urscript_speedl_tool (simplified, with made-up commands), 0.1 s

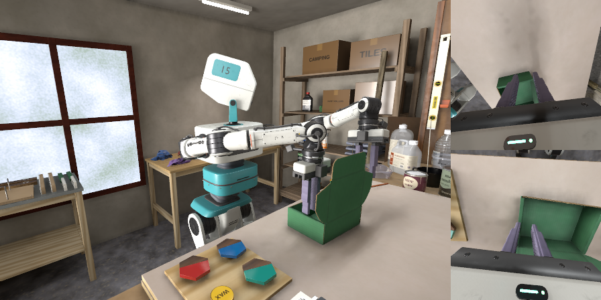R 273 372 739, 0 100 0, 84 0 54, 29. L 516 299 857, -9 97 -23, 53 -14 -83, 38. Base. Camera 502, -1 22 98, 100 3 0

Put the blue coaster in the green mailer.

right: speedl(in_tool([-0.002, 0.053, 0.000, 0.00, 0.00, -0.07]), a=5)
right: rq_move(197)
left: speedl(in_tool([0.053, -0.026, -0.019, -0.02, 0.01, -0.06]), a=5)
left: rq_move(179)
set_base([0.001, 0.000, -0.14])
